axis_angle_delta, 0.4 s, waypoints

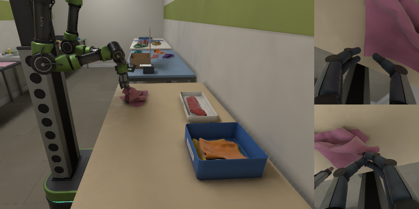R 371 -60 138, 15 -2 -99, -14 -99 0, 0, tips 0 -7 145, 12 4 147, -12 4 146. L 330 118 68, 0 0 -100, 38 -92 0, 27, tips 0 22 146, 12 -21 147, -12 -21 146. Base. Camera 497 -1219 524, 4 91 -40, 100 -5 0

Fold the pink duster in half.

right position: 0.1 -0.6 -0.6; rotation: -0.40 0.62 0.68 0.7; thumb: 0.0 2.8 -1.7; index: 0.0 -2.3 -1.3; middle: 0.0 -2.1 -1.2
left position: -0.2 -0.6 -2.0; rotation: -0.35 0.41 0.84 0.6; gripper: 2.7; thumb: 0.0 0.0 0.0; index: 0.0 -0.1 0.0; middle: 0.0 -0.1 0.0
base: 0.0 0.0 0.0
